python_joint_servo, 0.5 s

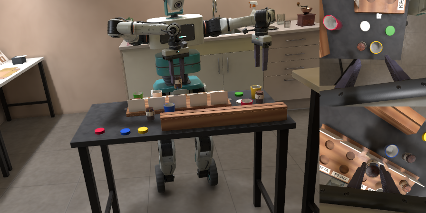R joints 109 21 -101 99 107 -84 59, 426 -50 171, 0 -1 -100, 27 -96 1, 42. L joints 117 76 -106 107 99 -98 -53, 401 400 184, 0 1 -100, -100 -9 0, 74. Torso joints 357. Base. Camera 1979 -219 642, -93 4 -36, 8 99 -10
right.servo_j([1.903, 0.363, -1.754, 1.723, 1.867, -1.474, 1.038])
right.gripper.move(0.042)
left.servo_j([2.041, 1.320, -1.852, 1.875, 1.728, -1.708, -0.933])
left.gripper.move(0.074)
torso.move(0.357)
base.move(0.000, 0.000, 0.000)

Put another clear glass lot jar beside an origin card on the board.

right.servo_j([1.813, 0.080, -1.792, 1.640, 1.804, -1.360, 1.230])
right.gripper.move(0.032)
left.servo_j([2.041, 1.319, -1.852, 1.875, 1.729, -1.707, -0.933])
